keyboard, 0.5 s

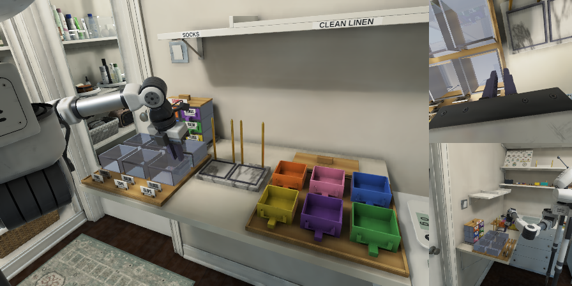R -143 357 697, 11 97 23, 90 0 -45, 14. Base. Camera 456, -3 42 91, 100 8 0

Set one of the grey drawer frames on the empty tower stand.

> d2 f31
